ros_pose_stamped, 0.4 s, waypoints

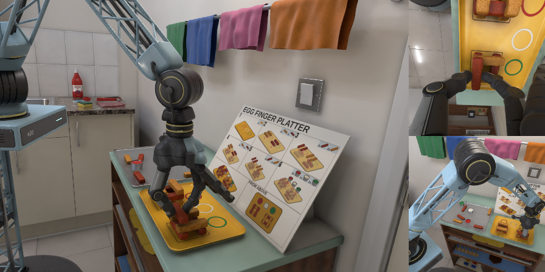R 661 -354 934, 2 0 -100, 91 42 2, 17, tips 0 -21 176, 30 119 162, 0 19 179, -30 122 159. Camera 673 -961 1277, 6 96 -27, 100 -5 5
pose: {position: {x: 0.6606, y: -0.3541, z: 0.9339}, orientation: {x: 0.540, y: 0.841, z: 0.006, w: 0.007}}
gripper: {position: 0.0167}
thumb: {thumb_x: 0.0000, thumb_y: -0.0212, thumb_z: 0.1764}
index: {index_x: 0.0303, index_y: 0.1191, index_z: 0.1619}
middle: {middle_x: 0.0000, middle_y: 0.0188, middle_z: 0.1788}
ring: {ring_x: -0.0303, ring_y: 0.1223, ring_z: 0.1592}

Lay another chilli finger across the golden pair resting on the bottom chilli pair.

pose: {position: {x: 0.6605, y: -0.3539, z: 0.9266}, orientation: {x: 0.541, y: 0.841, z: 0.007, w: 0.008}}
gripper: {position: 0.0240}
thumb: {thumb_x: 0.0000, thumb_y: -0.0254, thumb_z: 0.1754}
index: {index_x: 0.0303, index_y: 0.1241, index_z: 0.1579}
middle: {middle_x: 0.0000, middle_y: 0.0231, middle_z: 0.1779}
ring: {ring_x: -0.0303, ring_y: 0.1243, ring_z: 0.1572}
